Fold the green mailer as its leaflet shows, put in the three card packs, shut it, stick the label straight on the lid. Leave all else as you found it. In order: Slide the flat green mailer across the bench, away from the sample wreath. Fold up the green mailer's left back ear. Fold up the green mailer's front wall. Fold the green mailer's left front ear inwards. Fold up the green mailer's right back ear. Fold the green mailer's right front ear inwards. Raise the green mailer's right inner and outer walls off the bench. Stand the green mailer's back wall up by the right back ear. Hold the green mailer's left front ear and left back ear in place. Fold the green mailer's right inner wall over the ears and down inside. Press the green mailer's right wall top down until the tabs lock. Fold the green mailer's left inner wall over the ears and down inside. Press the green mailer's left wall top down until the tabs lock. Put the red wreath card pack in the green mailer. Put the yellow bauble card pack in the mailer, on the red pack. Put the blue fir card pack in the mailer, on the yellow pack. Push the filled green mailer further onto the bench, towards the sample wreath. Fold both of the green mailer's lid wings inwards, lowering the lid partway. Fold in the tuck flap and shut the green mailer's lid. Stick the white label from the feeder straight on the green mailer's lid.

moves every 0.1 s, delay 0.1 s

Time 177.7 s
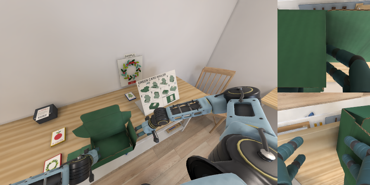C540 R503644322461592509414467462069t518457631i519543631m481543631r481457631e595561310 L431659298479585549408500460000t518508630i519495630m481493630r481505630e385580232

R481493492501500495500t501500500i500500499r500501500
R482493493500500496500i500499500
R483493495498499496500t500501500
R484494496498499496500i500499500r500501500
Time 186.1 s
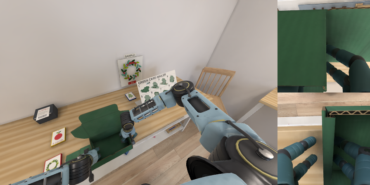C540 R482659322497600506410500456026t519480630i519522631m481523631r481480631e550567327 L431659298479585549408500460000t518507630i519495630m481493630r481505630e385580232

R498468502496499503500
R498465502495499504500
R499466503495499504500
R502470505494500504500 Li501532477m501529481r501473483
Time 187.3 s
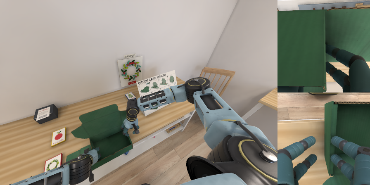C540 R484646326486599493412485455025t519479631i519520630m481521630r481479631e562562327 L431659298479585549408500460000t518507630i519495630m481493630r481505630e386580233

Re495501501 Li501532477m501529481r501473483
Li501532477m501529481r501473483
Ri500501502m500500502 Li501532477m501529481r501473483
Li501532477m501529481r501473483
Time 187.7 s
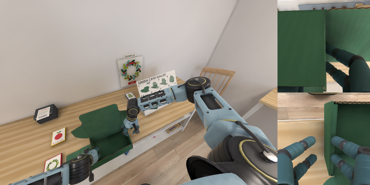C540 R484645326486599493412484455025t519479631i519521630m481521630r481479631e562561327 L431659298479585549408500460000t518507630i519495630m481493630r481505630e385580233

L500500500i501532477m501529481r501473483
Ri500501502m500501502 Li501532476m501529480r501473483
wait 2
R501507499i500502502 Lt500480489i501531478m501528482r501474484
R498494497502501495500 Lt500490495i501516491m501514492r501487493
R491480493503502493500 Lt500501500i500499500m500499500r500501500
R478479488504502493500 L500499500t500502500i500498500m500498500r500502500
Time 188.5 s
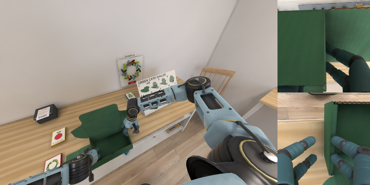C540 R484645326487599493412485455025t519479631i519521631m481521631r481479631e562561327 L431659298479585549408500460000t518508630i519495630m481492630r481506630e385580233

R467485484i500500499m500500499 L500497499500500500500t500504500i500496500m500496500r500504500
R460494482503500497500i500499499 L499489499495499498500t500512500i500485500m500488500r500514500
R459499483503500498500i500499499e452501499 L498479501489498495500t501525500i500473499m500475500r500527500
R462504485503500499500e456501497 L498473502484497493500t501533501i500465500m500467501r500534501
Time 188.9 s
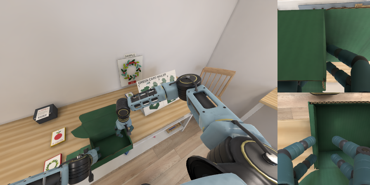C540 R475639321493600497410493456027t519479631i519522632m481521632r481479631e550559328 L431657298479586547408500460009t518514630i519489631m481487630r481511630e385579232

R468510487503500499500 L498471502483498492500t501536500i500462500m500463500r500538500
R479521491503500499500 L498472501483498492500t500531501i500468501m500468501r500532501
R488530494503500499500 L496473499485498492500t500519500i500476499m500476499r500525499
R495539498503500499500 L487483486495497492500t500510499i500486499r500514499
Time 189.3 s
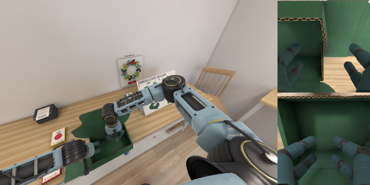C540 R462643316496600500410497456026t519479631i519521631m481521631r481479631e536560326 L430648298486595529410500457092t519556632i519448632m481447632r481552632e384571234

R499541499503500499500 L476494471508497493500
R500534499 L468501459517496494500
R500525498 L466504455520496495500
R501519499 L469506455521495495500
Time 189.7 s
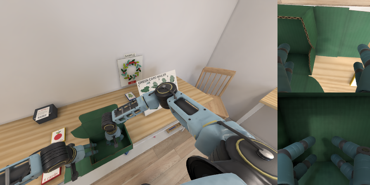C540 R461656316498600503410499456026t519479631i519521631m481521631r481479631e530568324 L423644290494595532412510454112t519566631i519434631m481434631r481566631e378568218

R502517499 L472508457521495495500
R502512500 L480514458521495495500
L487520458520496495500
Rt500500501 L497528459519496495500
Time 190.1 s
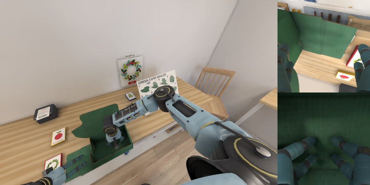C540 R461661317497600504410499456025t519479630i519521631m481521631r481479631e530571324 L412647276497583555416528454112t519566631i519434631m481434631r481566631e378565189

Rt500501500i500496499m500495499r500504499 L504533460519497495500
Rt500505499i500490498m500489497r500511497 L509538465519497494500
Rt500509497i500484495m500484494r500516494 L511541472519497492500
Rt500509498r500512496 L511546483519497487500e500538525
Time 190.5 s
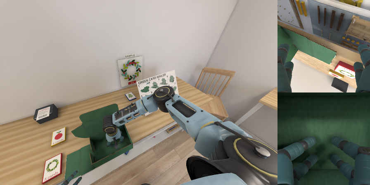C540 R460661317498600503410499456025t519479630i519520630m481517630r481483630e529571324 L411658262498568573420543458112t519566631i519434631m481434631r481566631e381565181

Rt500506500i500493499m500496499r500504499 L510550492518497482500e503547534
Rt500495503i500512504m500513504r500487504 L508554501517497478500e509554539
Rt500493504 L507554505516497477500e517558539
Rt499492504m500511503r500489503 L506539506511498483500
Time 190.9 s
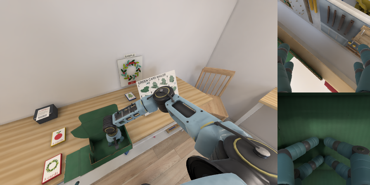C540 R461662317499600504410500456010t519484628i519510628m481510628r481490628e529571324 L414676258506550587433566467112t519566631i519434631m481434631r481566631e381581191

Ri500511503 L504520504505499491500
Rt499493504i500510503
Ri500510502
Rt500493503i500509502
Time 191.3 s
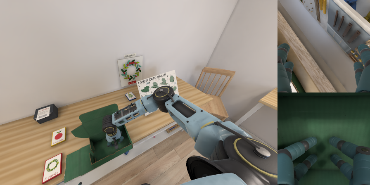C540 R461661317499600503410500456020t518481630i519518630m481520631r481480631e529571324 L416686260512539591445579473112t519566631i519434631m481434631r481566631e386592198

Rt500492503i500508502
L500500501500500500500
Rt500491503 L498499505
L493499517
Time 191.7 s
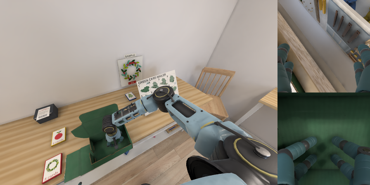C540 R460661317499600503410500456024t519481631i519521631m481520631r481479631e529571324 L416686260512540591445579473112t519566631i519434631m481434631r481566631e386592198

L489499526
Rt500491502 L490498527
Rt500490502i500505502 L492495520499500502500
L494488511497500506500
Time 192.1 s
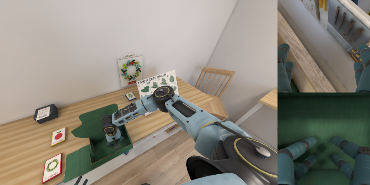C540 R460661317499600503410500456025t519481631i519522631m481520631r481479631e529571324 L413686267512539591445579473112t519566631i519434631m481434631r481566631e386592201

L494481503495500510500
L495473500494500512500
L497468499493500513500t500498501i500503501m500503501r500497501
Rt500490502 L499464502491501514500t500491503i500514504m500513504r500487504
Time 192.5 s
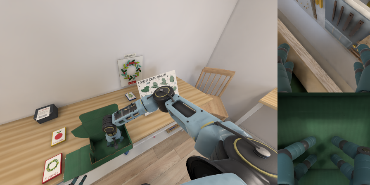C540 R460661317498600503410500456025t519480631i519521631m481520631r481479631e529571324 L410680269507545589437571469112t519566631i519434631m481434631r481566631e383586198

L501462504489503514500t500484504i500525505m500524505r500476505
L504461508488504515500t500476504i500537504m500537503r500463504
Rt500490503 L507462510487504514500t500481502i500530501r500470501
L510464513486505511500t500481499i500529496m500527495r500469496
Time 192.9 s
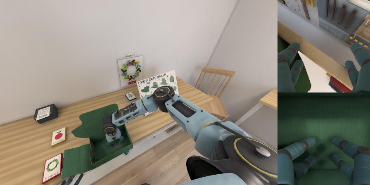C540 R460661317498600503410499456025t519479631i519521631m481520631r481479631e529571324 L410667270500557582425555462077t519550635i519456636m481458636r481546636e380575190

L510464519486506508500t500510496i500484495m500482495r500506495
L511468523486507506500t500517496i500471496m500463494r500521494e494484509
L513472521484507503500t500505497i500483497m500472494r500514496e494487515
L513474520481508500500t500505498i500487497m500475492r500511497
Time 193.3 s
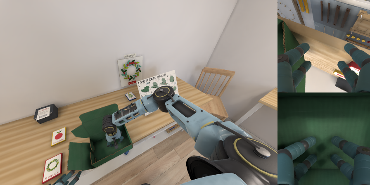C540 R460661317498600503410500456025t519479631i519521631m481520631r481479631e529571324 L414654275498572570417538458078t519550632i519456633m481454633r481546632e378567190

L513476520479508497500t500502499i500496498m500497498r500500499
L512478522478508495500t500502499i500497499m500501501r500502500
L512481522480507495500t500498500i500502500m500509503r500496501
L512485520484506496500t500489500i500515500m500520502r500484500
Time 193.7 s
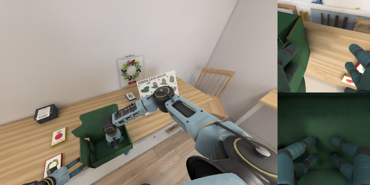C540 R460661317498600503410500456025t519479631i519521631m481520631r481479631e529571324 L417647281505585553415531458084t519551631i519451631m481446629r481549631e376564197

L513489518487504497500t500482500i500526498m500531499r500472498
Rt500489502 L513492516489503498500t500473497i500537492m500541492r500461491
L512494515490502499500t500501500i500494500m500496500r500506500
L511494515490502499500i500480501
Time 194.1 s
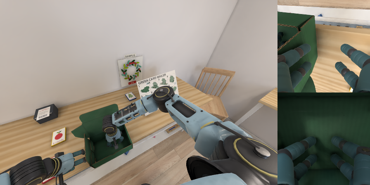C540 R460661317498600503410500456025t519479631i519521631m481520631r481479631e529571324 L422643286512592536413527458039t519532631i519476630m481476630r481523629e376561210

L512495515491502499500t500508501i500477503m500483503r500518503e504494531
Ri500507501 L512497514492501500500t500502500i500484500m500492500r500508500e505494530
L511499513495501501500i500483500r500502500e506495527
L509500510497500502500i500481500e504497518
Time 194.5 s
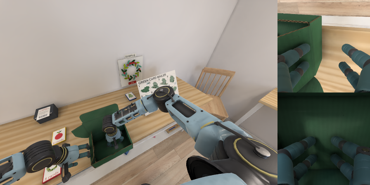C540 R461661317498600503410500456025t519478631i519520631m481520631r481479631e530571324 L426641291513596525413523458053t519538631i519469631m481464631r481537631e377559221

Li500481500
Ri500507502 Li500483499
hold
Li500492499
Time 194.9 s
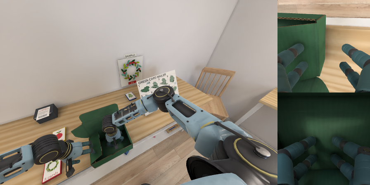C540 R460661317498600503410500456026t519479631i519522631m481520631r481479631e529571324 L427640293512597523412521457066t519539631i519456631m481461631r481538631e378558225

Lt500499500i500492499m500501500r500499500
Rt500489503i500506502 L503502503499500501500t500497500i500504501m500503500r500498500
L506504508497500502500t500496500i500508501m500504500r500496500
L508506511496500502500t500496500i500514501m500505500r500495500
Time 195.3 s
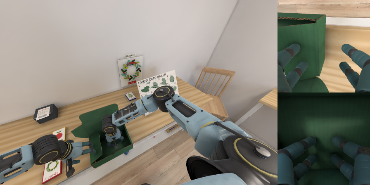C540 R460661317498600503410500456026t519479631i519521631m481520631r481479631e529571324 L428641293512597523412521457069t519538631i519452630m481462631r481538631e378558225

Ri500506502 L509508511495500503500i500505501m500505500r500495500
L508510509494500504500t500489498i500514499m500516498r500484497
L507512508494500506500t500480495i500527495m500529492r500471492
L507514506494500508500t500479495i500529493m500529491r500471491
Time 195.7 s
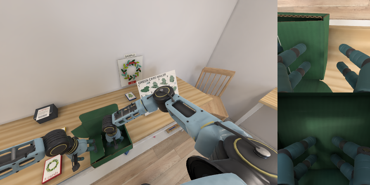C540 R460661317498600503410500456026t519479631i519521631m481520631r481479631e529571324 L430643296510598517411516457052t519531631i519463631m481470631r481530631e381559233

Rt500489503 L507516505495500509500t500482494i500530489m500526489r500475489
L506518504496501507500t500512504i500492503m500483505r500518505
L504523504497501505500t500520506i500484505r500527508
L503530504497500503500t500521505i500480506r500531509
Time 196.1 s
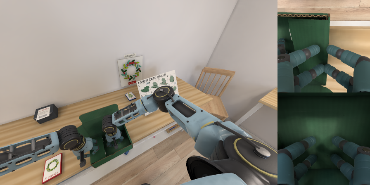C540 R460661317498600503410500456026t518479631i519521631m481520631r481479631e529571324 L431646298500599511410505456012t519515627i519486626m481493625r481508623e385560242

Ri500505502 L501536504t500506501i500482505r500533511
R499502504499500500500 L499502504499500500500t500497500i500489503m500497501r500535513
Ri500502501 Lt500494499i500495502r500539515
Rt501493501 Li500499501r500538514
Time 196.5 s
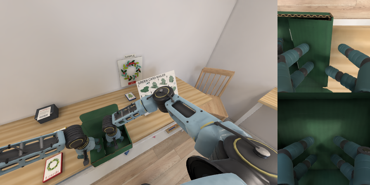C539 R460660318498600503410500456033t518475633i519524633m481520631r481479631e528571325 L432646300496599511410501456048t519530632i519465632m481473631r481515623e386560245

Rt500495501i500500499 Li500503500r500519505
Rt499498500i500499499 Li500505500r500491499
Rt499500500 Li500507499r500483498
Rt499502500i500497499 Li500509499
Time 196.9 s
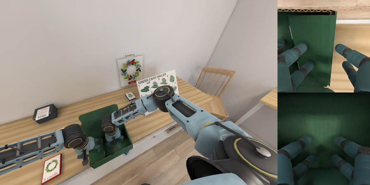C540 R460660317499600503410500456036t519472633i519524632m481520631r481479631e529571323 L432647299498600510410502456047t519527631i519464633m481473631r481542633e387560242

Rt499503500 Li500510498r500492498
Rt500504499 L500501499i500510498r500496499
Rt500505499 L500504499499500500500i500510498
Rt500505499i500499500 L499506499498500500500i500510499
